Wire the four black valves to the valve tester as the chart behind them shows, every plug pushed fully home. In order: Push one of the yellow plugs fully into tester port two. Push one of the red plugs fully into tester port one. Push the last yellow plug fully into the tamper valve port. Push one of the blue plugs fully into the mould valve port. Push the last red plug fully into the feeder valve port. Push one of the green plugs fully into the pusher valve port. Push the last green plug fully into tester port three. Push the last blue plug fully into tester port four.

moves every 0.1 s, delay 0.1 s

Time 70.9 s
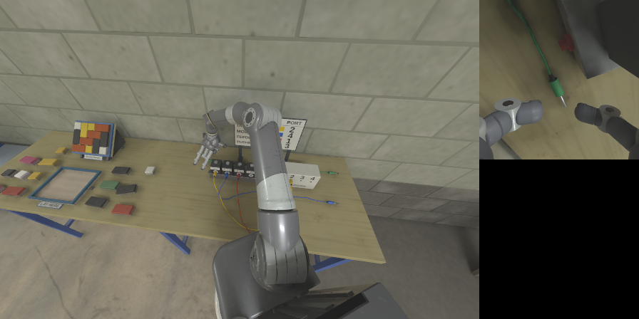C548 R456695428486599499448492415034t500470658i530623659m500528660r470624658e518578361

R500511500
hold
hold
R500507500t500504500i500502498m500496500r500501499
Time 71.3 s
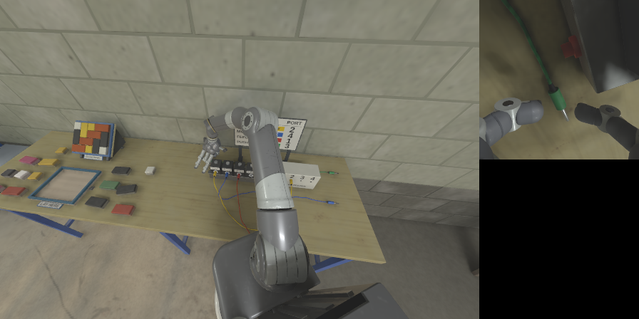C548 R456699428486599500448493415034t500470658i530623659m500528660r470624658e518580362

R500516501t500505500m500495500
R500519501
R500516501t500503500m500495500
R500512500t500503500m500495500
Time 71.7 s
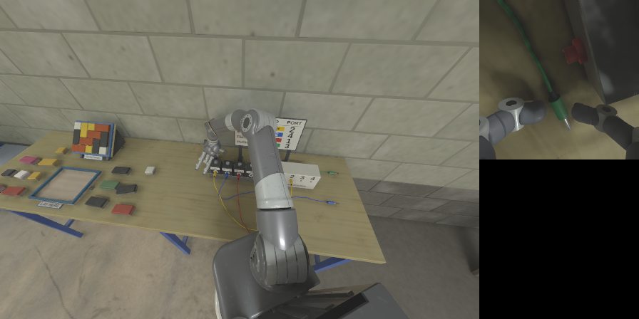C548 R456705428486599499448492415025t500474658i530622659m500523660r470623659e517584363

R500508499m500495500
Rm500495500
Rt500501502m500495500
Rt500502502
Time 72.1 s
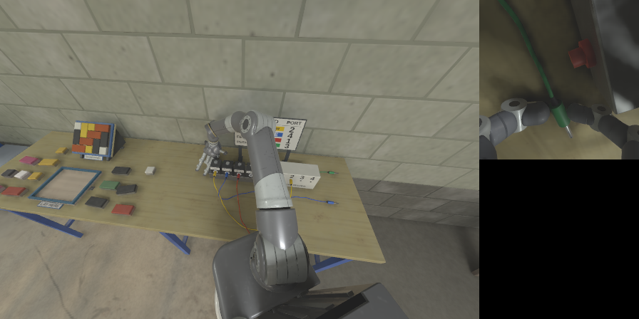C548 R456706429487599501448494415017t500477656i530622660m500518660r470623659e517585364

Rt500498502m500500501
Rt500504499i500501499m500491495r500500499
Rt500510496i500497502m500482489r500496503
R499503497t500514494i500494505m500476485r500493506
